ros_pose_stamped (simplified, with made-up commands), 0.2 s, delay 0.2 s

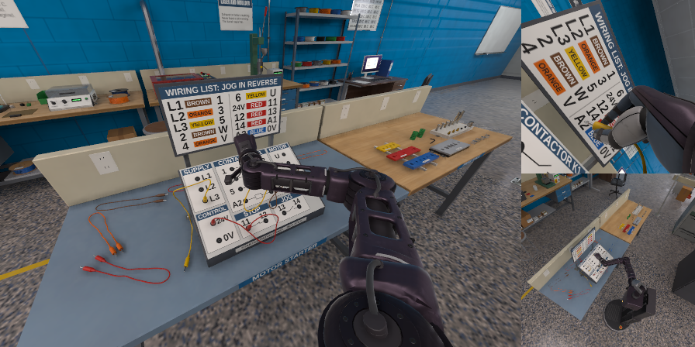R 595 -431 296, 63 -56 -55, 59 -12 80, 2, tips 16 28 105, 13 48 107, 5 37 53, -9 36 47, -18 35 43. Base. Head -43 35. Camera 114 -65 608, 60 -56 -58, -69 -73 0
pose: {position: {x: 0.5949, y: -0.4307, z: 0.2962}, orientation: {x: 0.737, y: 0.481, z: 0.125, w: 0.459}}
gripper: {position: 0.0023}
thumb: {thumb_x: 0.0160, thumb_y: 0.0277, thumb_z: 0.1049}
index: {index_x: 0.0135, index_y: 0.0478, index_z: 0.1065}
middle: {middle_x: 0.0055, middle_y: 0.0374, middle_z: 0.0526}
ring: {ring_x: -0.0089, ring_y: 0.0364, ring_z: 0.0467}
little: {little_x: -0.0183, little_y: 0.0347, little_z: 0.0428}
base: {forward: 0.0000, left: 0.0000, turn_left: 0.000}
head: {pan: -0.755, tilt: 0.612}

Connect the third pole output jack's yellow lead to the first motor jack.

pose: {position: {x: 0.5936, y: -0.4301, z: 0.2965}, orientation: {x: 0.736, y: 0.481, z: 0.124, w: 0.459}}
gripper: {position: 0.0000}
thumb: {thumb_x: 0.0147, thumb_y: 0.0395, thumb_z: 0.1016}
index: {index_x: 0.0154, index_y: 0.0353, index_z: 0.1024}
middle: {middle_x: 0.0055, middle_y: 0.0374, middle_z: 0.0525}
ring: {ring_x: -0.0091, ring_y: 0.0366, ring_z: 0.0463}
little: {little_x: -0.0177, little_y: 0.0339, little_z: 0.0435}
base: {forward: -0.0397, left: -0.0565, turn_left: 0.000}
head: {pan: -0.752, tilt: 0.613}
